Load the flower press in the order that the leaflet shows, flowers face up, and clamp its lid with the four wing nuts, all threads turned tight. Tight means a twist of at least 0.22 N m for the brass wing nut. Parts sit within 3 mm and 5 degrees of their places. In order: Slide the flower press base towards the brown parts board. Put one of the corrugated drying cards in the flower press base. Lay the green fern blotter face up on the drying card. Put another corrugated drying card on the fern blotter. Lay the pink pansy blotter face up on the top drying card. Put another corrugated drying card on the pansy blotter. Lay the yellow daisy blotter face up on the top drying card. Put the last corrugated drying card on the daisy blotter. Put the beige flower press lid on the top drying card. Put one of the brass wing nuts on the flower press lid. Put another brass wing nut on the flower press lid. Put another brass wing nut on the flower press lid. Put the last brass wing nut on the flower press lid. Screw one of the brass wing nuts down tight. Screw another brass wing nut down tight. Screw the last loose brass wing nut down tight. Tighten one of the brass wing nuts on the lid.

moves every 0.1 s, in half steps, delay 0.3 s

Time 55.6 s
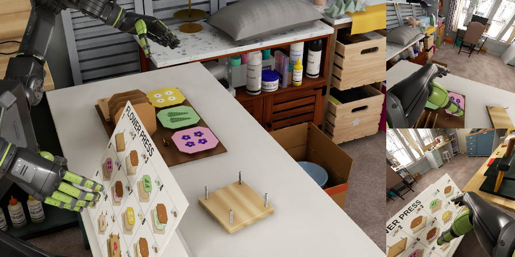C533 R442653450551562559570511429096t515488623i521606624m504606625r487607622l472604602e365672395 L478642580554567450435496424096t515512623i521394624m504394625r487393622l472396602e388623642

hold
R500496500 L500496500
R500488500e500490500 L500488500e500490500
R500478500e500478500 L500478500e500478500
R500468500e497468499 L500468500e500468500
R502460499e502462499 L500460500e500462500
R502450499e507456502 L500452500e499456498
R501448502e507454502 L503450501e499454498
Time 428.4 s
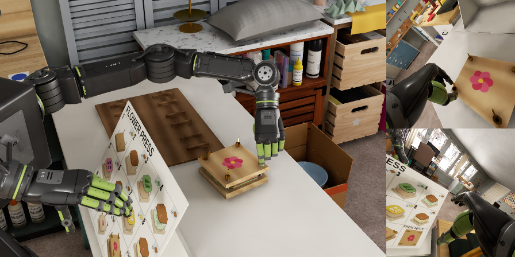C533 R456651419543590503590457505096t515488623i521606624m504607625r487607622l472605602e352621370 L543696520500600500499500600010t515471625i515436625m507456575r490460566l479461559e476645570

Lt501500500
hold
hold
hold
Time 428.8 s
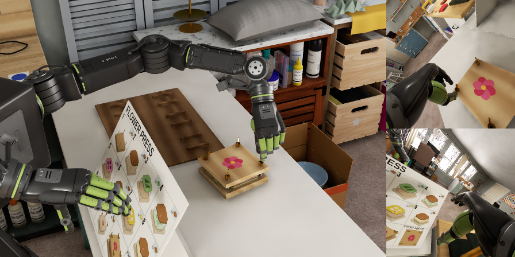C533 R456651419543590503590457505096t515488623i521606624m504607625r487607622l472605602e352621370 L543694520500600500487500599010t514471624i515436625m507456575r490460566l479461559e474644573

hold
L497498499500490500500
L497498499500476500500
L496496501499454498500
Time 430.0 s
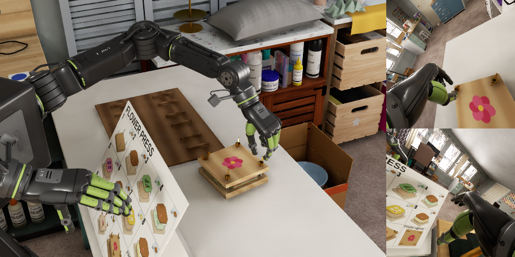C533 R456651419543590503590457505096t515488623i521606624m504607625r487607622l472605602e352620370 L542694520500600500420500560010t515471624i515436625m507456575r490460566l479461559e466635584

L498496501499410498500
L498496501499408498500
L500496500500408500500
L500496500501408502500
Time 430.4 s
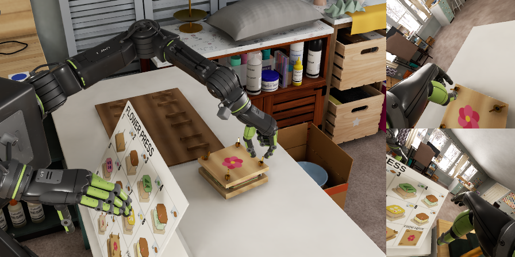C533 R456651419543590503590457505096t515488623i521606624m504607625r487607622l472605602e352620370 L542694520500600500400500496010t515471624i515436625m507456575r490460566l479461559e469635580

L498496501502408499500e529488412
L497496503502408499500
L497496503500408500500
L498496501500410500500
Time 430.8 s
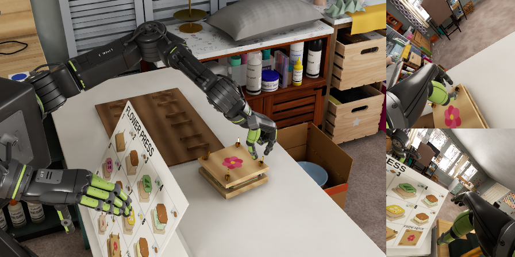C533 R456651419543590503590457505096t515488623i521606624m504607625r487607622l472605602e352620370 L543694520500600499419500441010t515471624i515436625m507456575r490460566l479461559e475632564

L498496501500416500500e514520411
L497498499500426500500
L496496501500448500500
L496498501500470500500
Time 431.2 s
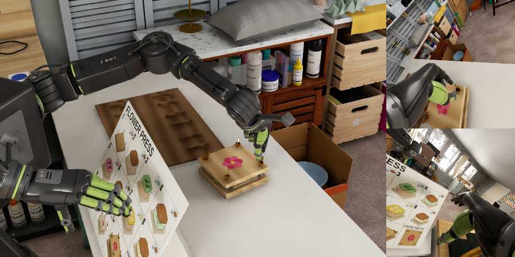C533 R456651419543590503590457505096t515488623i521606624m504607625r487607622l472605602e352620370 L542694520500600500481500402010t515471624i515436625m507456575r490460566l479461559e479635546

L499498503500486500500
hold
hold
hold
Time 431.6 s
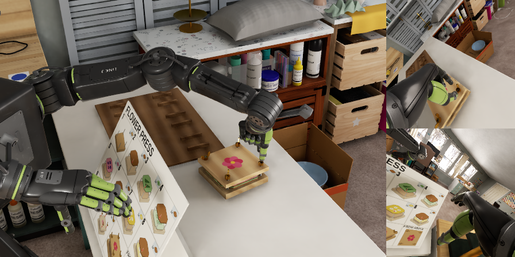C533 R456651419543590503590457505096t515488623i521606624m504607625r487607622l472605602e352620370 L542694520500600500509500400010t515471624i515436625m507456575r490460566l479461559e480639537

hold
hold
L499498503
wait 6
L500514500
L503528497499506498500
L501524496500536500500
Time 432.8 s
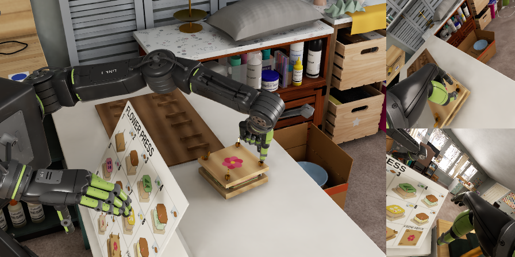C533 R456651419543590503590457505096t515488623i521606624m504607625r487607622l472605602e352621370 L542694520500600500508500400010t515471624i515436625m507456575r490460566l479461559e480639537

L499510498500568500500e495470567
L498502501500588500500e489464586
L496500501501600502500
L495502497501608502500
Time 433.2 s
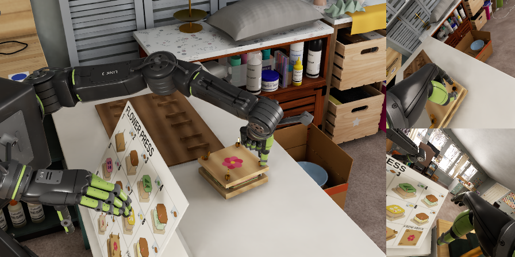C533 R456651419543590504590457505096t515488623i521606624m504607625r487607622l472605602e352621370 L543699520500600500491500400010t515471624i515435625m507456575r490460566l479461559e480638544

L497502497499612503500i500501501
L497500497498614501500t499500500
L495500497498612501500
L496500499500606500500
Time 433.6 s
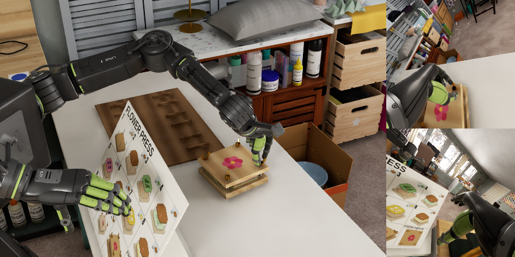C533 R456651419543590503590457505096t515488623i521606624m504607625r487607622l472605602e352621370 L543699520500600501425500434011t516471625i515434625m507456575r490460566l479461559e475635566

L497498499499594498500i501502499
L496500499500584500500i501503499
L496500499500578500500
L498498501500576500500
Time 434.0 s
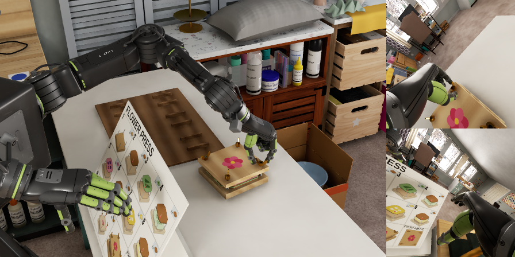C533 R456651419543590503590457505096t515488623i521606624m504607625r487607622l472605602e352621370 L543699520500600500400500508011t515471625i515434626m507456575r490460566l479461559e468640583

L498498501500574500500i500502499
L498498501502574499500
L496498501502578499500e518538479
L496496501500582500500
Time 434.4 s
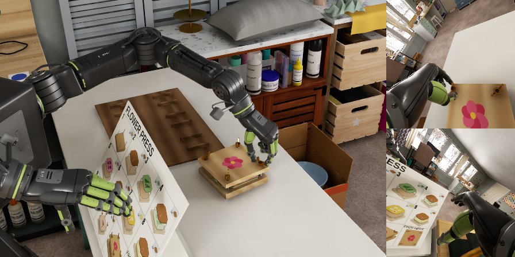C533 R456651419543590503590457505096t515488623i521606624m504607625r487607622l472605602e352621370 L543699520500600500421500562010t515471625i515435626m507456575r490460566l479461559e467644586

L496498501500584500500
L498496501502586499500
L498494501502570499500
L496490499500508500500
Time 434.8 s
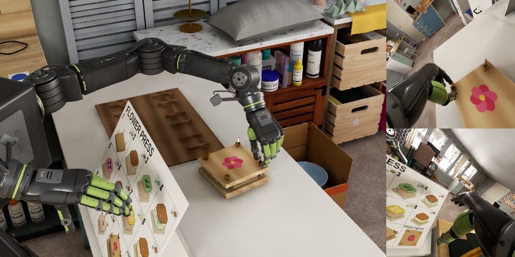C533 R456651419543590503590457505096t515488623i521606624m504607625r487607622l472605602e352620370 L543699520500600500468500595010t515471625i515435625m507456575r490460566l479461559e472651578

L496486499500448500500
L496482501499422498500e460480577
L496480499497418499500i500499501e462470563
L497480497497418499500
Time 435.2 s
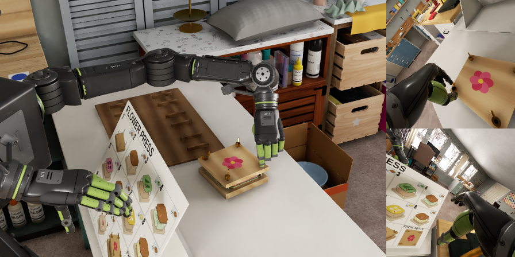C533 R457651419543590503590457505096t515488623i521606624m504607625r487607622l472605602e352620370 L543698520500600500493500600010t515472625i515436625m507456575r490460566l479461559e474651575

L499486496497418499500
L499494496497420499500
L497496497498420501500
L497496497500418500500e504474488
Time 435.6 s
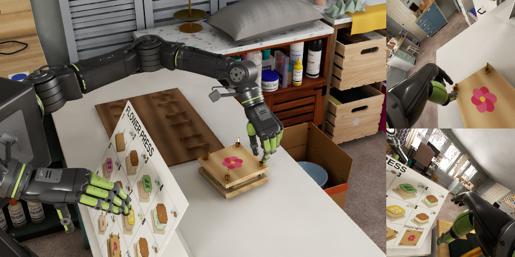C533 R456651419543590503590457505096t515488623i521606624m504607625r487607622l472605602e352620370 L542695520500600500432500573010t515471625i515435626m507456575r490460566l479461559e467646586

L499496498500414500500
L500496500500410500500e520472459
L500496500500400500500
L500494500499390498500
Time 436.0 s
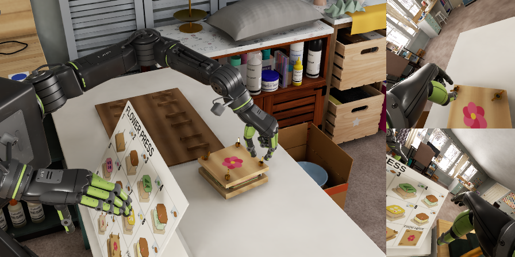C533 R456651419543590503590457505096t515488623i521606624m504607625r487607622l472605602e352620370 L542695520500600500404500529010t515471625i515435626m507456575r490460566l479461559e468641584

L500496500502386499500e539482402
L500496500502386499500
L500494500500386500500
L498496501500392500500
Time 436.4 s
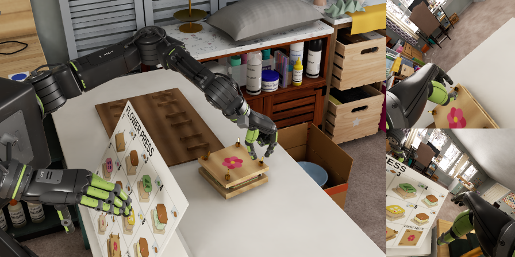C533 R456651419543590503590457505096t515488623i521606624m504607625r487607622l472605602e352620370 L543695520501600499416500446010t515471625i515435626m507456575r490460566l479461559e475637569

L496498501500402500500e517516395
L496498501500412500500
L498496501500438500500
L496498499500472500500
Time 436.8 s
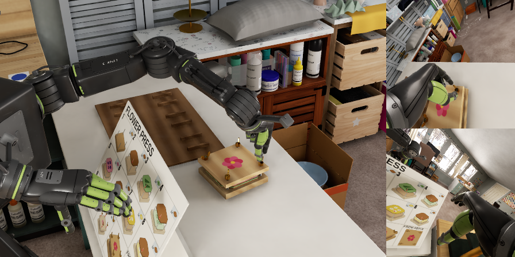C533 R456651419543590503590457505096t515488623i521606624m504607625r487607622l472605602e352620370 L543694520501600500479500402010t515471625i515435626m507456575r490460566l479461559e480639547

L496498501500494500500
hold
hold
hold
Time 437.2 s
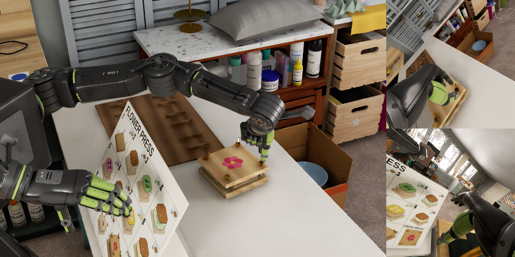C533 R456651419543590503590457505096t515488623i521606624m504607625r487607622l472605602e352620370 L543694520501600500508500400010t515471625i515435626m507456575r490460566l479461559e481642537

hold
hold
hold
L498514501
L500528500500506500500
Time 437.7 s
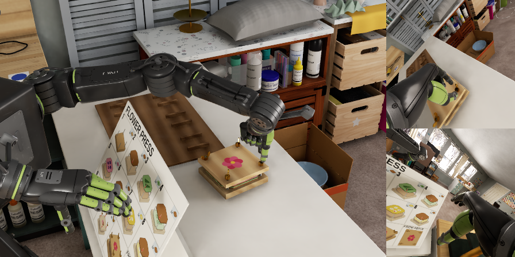C533 R456651419543590503590457505096t515488623i521606624m504607625r487607622l472605602e352620370 L543694520501600500507500400010t515471625i515435626m507456575r490460566l479461559e481642537

L500522500501536502500
L497508499501568502500
L496502501498588501500i500501499e490470594
L496502501498600501500
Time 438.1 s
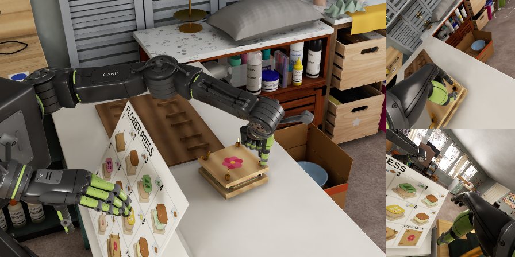C533 R456651419543590504590457505096t515488623i521606624m504607625r487607622l472605602e352620370 L543699520500600501489501401011t515471625i515434626m507456575r490460566l479461559e481643540

L497502499499608503500
L497502497501612502500i500501500
L497500497500612500500e465502596
L495500497498612501500
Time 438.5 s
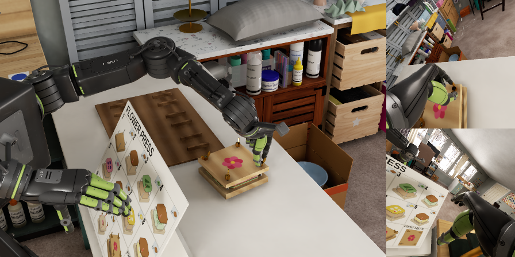C533 R456651419543590503590457505096t515488623i521606624m504607625r487607622l472605602e352620370 L543699520500600500431500428011t515471625i515435625m507456575r490460566l479461559e477638562

L495500497498608501500
L496500499500596500500
L497498499500586500500i500502500
L498498501500580500500
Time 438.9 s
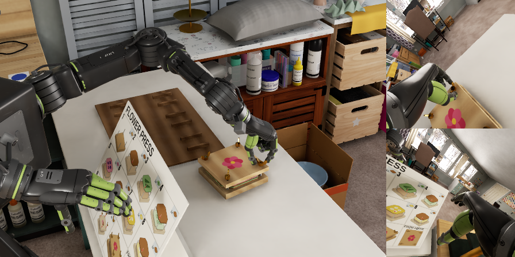C533 R456651419543590503590457505096t515488623i521606624m504607625r487607622l472605602e352621370 L543699520500600500400500501011t515471625i515434626m507456575r490460566l479461559e470641580

L498498501499576498500i500503499
L496498501499576498500
L497498503500578500500
L498496501500580500500i500502500
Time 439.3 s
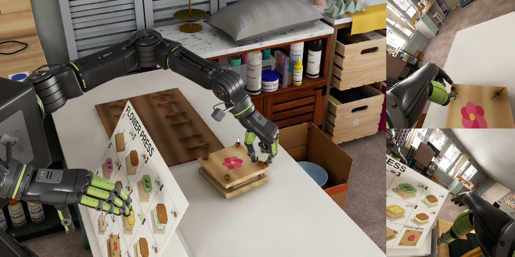C533 R456651419543590503590457505096t515488623i521606624m504607625r487607622l472605602e352620370 L543699520500600500423500564010t515471625i515436625m507456575r490460566l479461559e467645586

L497496499500582500500
L496498499502584499500
L498498501502584499500
L498494501502558499500
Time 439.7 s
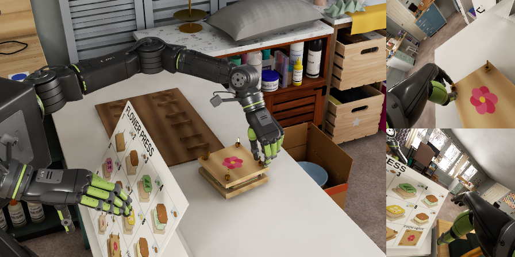C533 R456651419543590503590457505096t515488623i521606624m504607625r487607622l472605602e352620370 L543699520500600500465500594010t515472625i515435626m507456575r490460566l479461559e471650580

L498490501500496500500
L496484501500442500500i500501499
L494482502499420498500t499498500i500499500e464476575
L496480499499416498500t500499500
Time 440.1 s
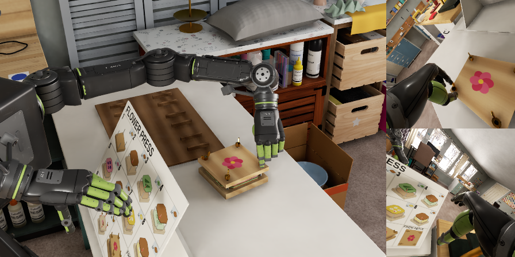C533 R456651419543590503590457505096t515488623i521606624m504607625r487607622l472605602e352620370 L543699520500600500498500600010t516472625i515437625m507456575r490460566l479461559e476651571

L497482497497418499500
L498486494497420499500i500499500
L499494496498422501500
L499496498498422501500
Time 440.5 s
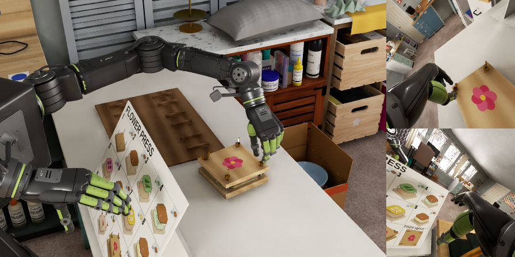C533 R456651419543590503590457505096t515488623i521606624m504607625r487607622l472605602e352621371 L542695520500600500436500577009t515471625i515436625m507456575r490460566l479461559e468647584

L497496499500418500500e504474488
L497496497500416500500
L499496498500410500500e521472457
L500498500500398500500
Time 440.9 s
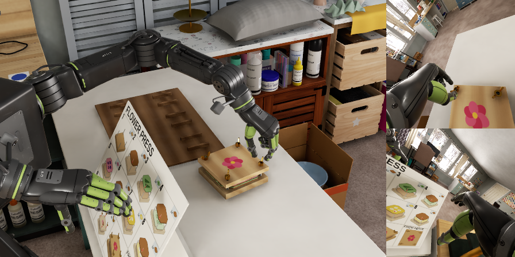C533 R456651419543590503590457505096t515488623i521606624m504607625r487607622l472605602e352620370 L542695520499600500406500535009t515471625i515436625m507456575r490460566l479461559e467642585

L502494499502390499500
L500494500502386499500e539484402
L500496500502386499500
L498496501502386499500e530502389
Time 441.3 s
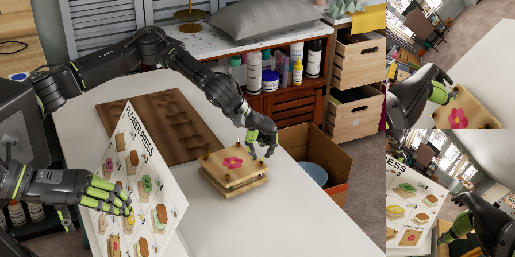C533 R456651419543590503590457505096t515488623i521606624m504607625r487607622l472605602e352621370 L543695520500600499407500463009t515471625i515436625m507456575r490460566l479461559e473638573

L498496501500392500500
L498496501500406500500
L496498501500416500500
L496498501500440500500
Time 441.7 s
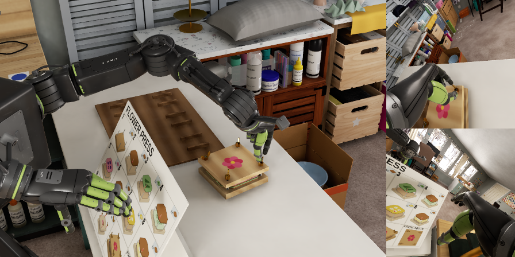C533 R456651419543590503590457505096t515488623i521606624m504607625r487607622l472605602e352620370 L543694520501600500464500407009t515471625i515436625m507456575r490460566l479461559e479638551

L496498499500474500500
L496498501500494500500
hold
hold
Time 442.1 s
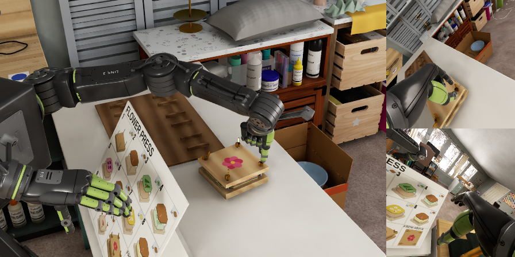C533 R456651419543590503590457505096t515488623i521606624m504607625r487607622l472605602e352620370 L543695520500600500506500400009t515471625i515436625m507456575r490460566l479461559e481642537

hold
hold
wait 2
L498514501
L498526501501506502500e499504498
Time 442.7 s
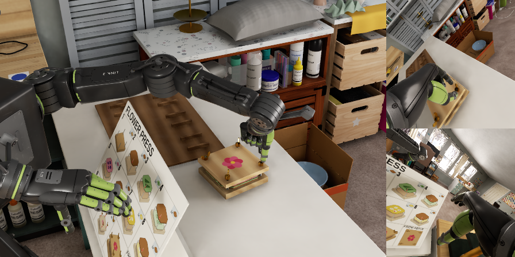C533 R456651419543590503590457505096t515488623i521606624m504607625r487607622l472605602e352620370 L543695520500600500507500400009t515471625i515436625m507456575r490460566l479461559e481642537

L498522501501536502500e500490536
L497508499500568500500e496476575
L498504501498588501500
L498502501499600503500
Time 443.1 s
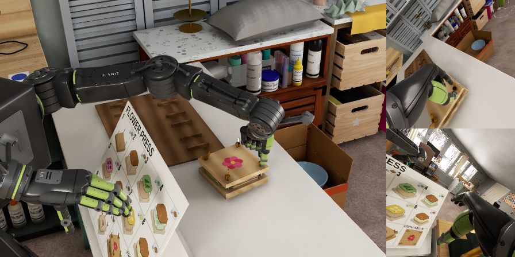C533 R456651419543590503590457505096t515488623i521606624m504607625r487607622l472605602e352620370 L543699519500600501496501400010t515471625i515435625m507456575r490460566l479461559e481642540

L497502499499608503500
L497502497498612501500e469494603
L495500497498612501500
L495500497498612501500i500502500
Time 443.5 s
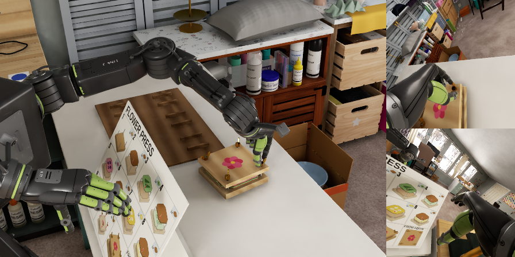C533 R456651419543590503590457505096t515488623i521606624m504607625r487607622l472605602e352620370 L543699520499600500423500436010t515471625i515434625m507456575r490460566l479461559e477639561

L495500497500606500500
L496498499500596500500e472516554
L496498499498586501500
L498498501497580499500i500503500
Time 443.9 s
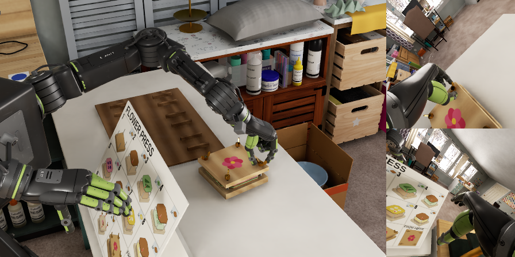C533 R456651419543590503590457505096t515488623i521606624m504607625r487607622l472605602e352621370 L543699520499600501401499510010t515471625i515434626m507456575r490460566l479461559e470641580

L498498501499576498500
L499498503502574499500
L499498503502576499500i500502499
L497498499500580500500
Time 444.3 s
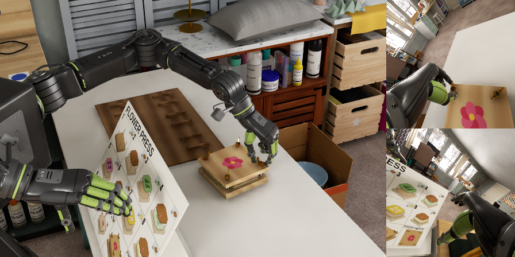C533 R456651419543590503590457505096t515488623i521606624m504607625r487607622l472605602e352621370 L543699520500600500423500564009t515471625i515436626m507456575r490460566l479461559e467645586

L496498499500580500500
L496498501500582500500
L498496501502582499500i500501499
L498496501502566499500
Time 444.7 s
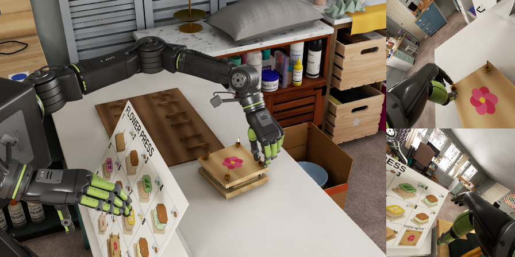C533 R456651419543590503590457505096t515488623i521606624m504607625r487607622l472605602e352621370 L543699520500600500464500593009t515471625i515436625m507456575r490460566l479461559e471649580

L498492501500508500500t499500499
L496486499500450500500
L494480502499424498500i500499500
L496480499499418498500i500498501e463472565
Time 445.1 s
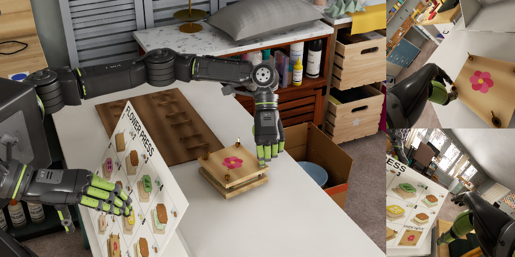C533 R456651419543590503590457505096t515488623i521606624m504607625r487607622l472605602e352620370 L543699520500600500495500600009t515471624i515437624m507456575r490460566l479461559e476651569

L497482497497418499500t500500501
L499486496497420499500
L499492496498422501500
L497494497498422501500
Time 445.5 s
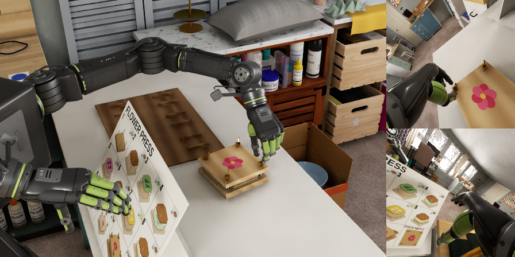C533 R456651419543590503590457505096t515488623i521606624m504607625r487607622l472605602e352620370 L542695520500600500439500580010t515471624i515435625m507456575r490460566l479461559e469647584

L497496499500420500500
L497496499500416500500e513470475
L499496498500412500500
L499496498501402497500
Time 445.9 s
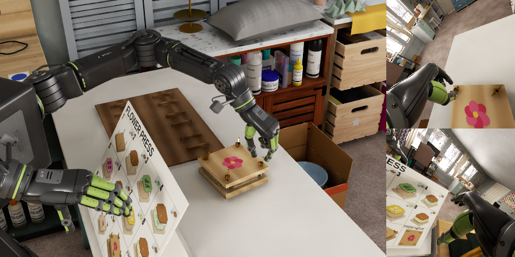C533 R456651419543590503590457505096t515488623i521606624m504607625r487607622l472605602e352620370 L542695520499600500405499532010t515471625i515435625m507456575r490460566l479461559e467643585

L499498498502392499500e535476423
L502496499502386499500
L502494499502386499500
L498496501500386500500e532502390
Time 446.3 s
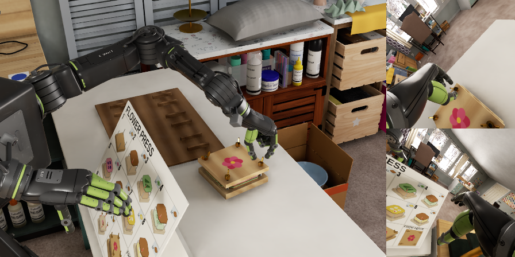C533 R456651419543590503590457505096t515488623i521606624m504607625r487607622l472605602e352620370 L543695519500600500408500460010t515471625i515435625m507456575r490460566l479461559e472637574

L498496501500390500500
L496496501500402500500
L496496499500414500500
L498496501500430500500
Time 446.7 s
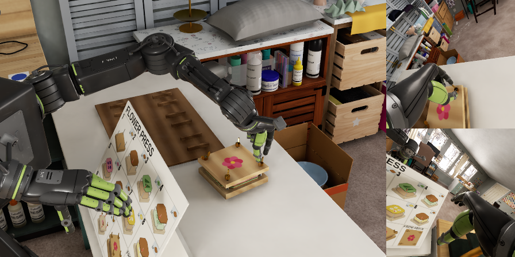C533 R456651419543590503590457505096t515488623i521606624m504607625r487607622l472605602e352620370 L543695520501600500458500409010t515471625i515435625m507456575r490460566l479461559e479637552

L498498501501462502500
L496500501
hold
hold
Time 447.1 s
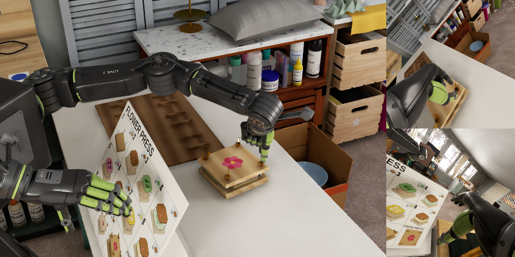C533 R456651419543590503590457505096t515488623i521606624m504607625r487607622l472605602e352620370 L543695519500600500506500400010t515471625i515435625m507456575r490460566l479461559e481642536

hold
hold
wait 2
L498514501501500497500
L499526503501506497500e499506511
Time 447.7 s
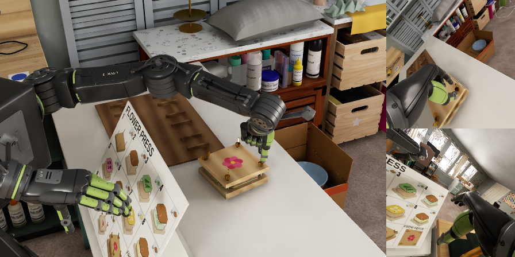C533 R456651419543590503590457505096t515488623i521606624m504607625r487607622l472605602e352620370 L543695519499600500506500400010t515471625i515435625m507456575r490460566l479461559e481642536

L499522503500538500500e497488547
L498508501500570500500e493474580
L496504501500592500500i500501500e488472597
L497502499501604502500
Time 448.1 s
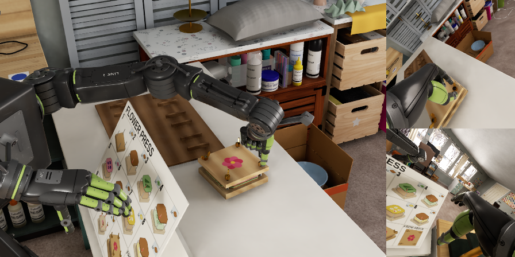C533 R456651419543590504590457505096t515488623i521606624m504607625r487607622l472605602e352620370 L543699520501600501488501401010t515471625i515434626m507456575r490460566l479461559e481642541

L497502497499610503500i500502500
L497502497499610503500e469500603
L495500497501610502500
L495500497501612502500
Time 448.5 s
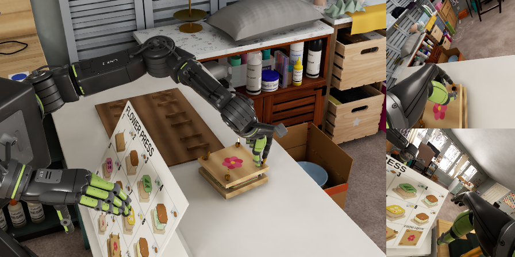C533 R456651419543590503590457505096t515488623i521606624m504607625r487607622l472605602e352620370 L543699520501600500429501430011t515471625i515434626m507456575r490460566l479461559e477638562

L496500499500606500500i500503499e466518573
L496498499497594499500
L496496499498586501500
L498498501500580500500
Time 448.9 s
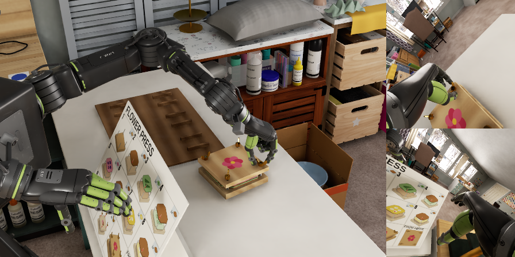C533 R456651419543590503590457505096t515488623i521606624m504607625r487607622l472605602e352620370 L543699520500600501400500503010t515471625i515434626m507456575r490460566l479461559e470641581

L498498501499576498500
L498498501502574499500i500503499
L499496503502576499500
L496496501502582499500
